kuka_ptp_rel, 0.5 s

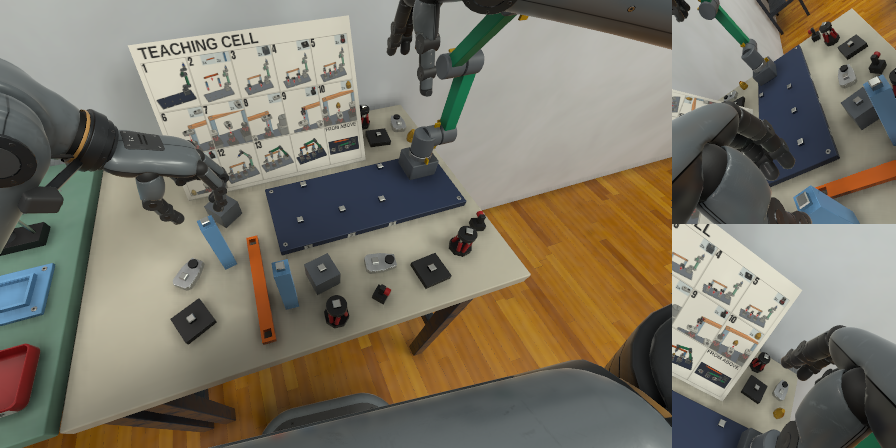R joints 79 90 -55 129 80 -77 61, 544 -214 295, 0 0 -100, 100 0 0, 96, tips 17 -13 122, 29 106 124, 6 107 125, -18 107 121. L joints 24 50 -8 138 82 -91 -6, 438 131 173, 1 1 -100, -35 94 1, 40, tips 17 -19 123, 26 -75 124, 6 -75 125, -13 -40 67. Torso joints 538. Base. Head -11 54. Camera 122 -14 523, 57 -12 -81, -20 -98 0

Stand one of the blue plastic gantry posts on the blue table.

L: PTP_REL {A1 -6.33, A2 -0.51, A3 -4.86, A4 -0.40, A5 -6.68, A6 5.45, A7 -4.78}
L: GRIP(40.4)
